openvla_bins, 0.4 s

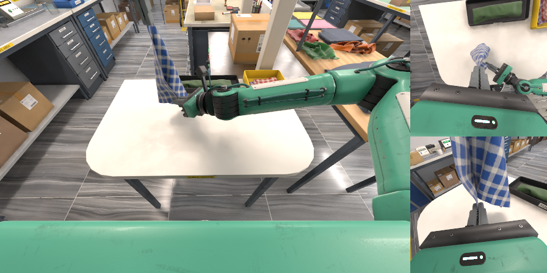R -101 -131 546, -77 -19 61, 56 -65 50, 2. L -151 -309 393, 4 47 88, 96 21 -16, 2. Base. Head 0 52. Camera 493, 0 -61 -79

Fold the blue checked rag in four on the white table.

158 122 130 114 134 100 0 130 130 136 125 117 91 0 128 128 128 128 128
